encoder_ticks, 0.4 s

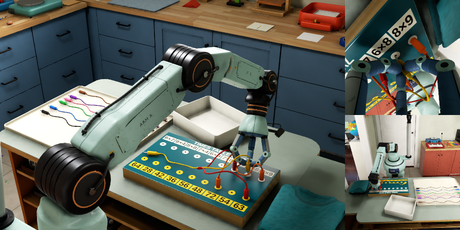R joints 10 55 57 -13 91 151, 488 -154 871, -55 -16 -82, -75 -32 57, 9, tips 0 -10 131, 13 6 133, -13 5 133. Torso joints 248. Base. Camera -538 -620 1669, 71 51 -49, 57 -82 -2
2161,2671,2701,1896,3082,3771,9,0,-10,131,13,6,133,-13,5,133,248,0,0,2048

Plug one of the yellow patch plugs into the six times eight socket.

2161,2651,2692,1896,3111,3764,7,0,-11,132,9,6,132,-9,7,132,248,0,0,2048
